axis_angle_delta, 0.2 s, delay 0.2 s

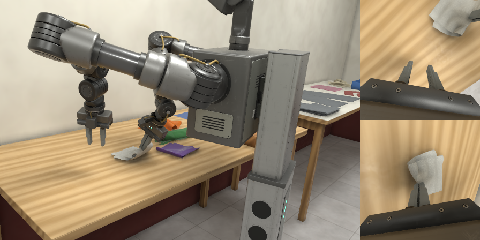R 404 -7 854, 44 0 -90, 90 0 44, 2. L 469 202 922, 10 -18 -98, -94 -34 -4, 37. Base. Camera -280 1061 1346, 42 -86 -28, -89 -46 7

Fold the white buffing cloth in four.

right position: -0.1 0.0 3.2; rotation: -0.02 1.00 0.00 7.3; gripper: 0.4
left position: 0.0 0.0 0.0
base: 0.0 0.0 0.0
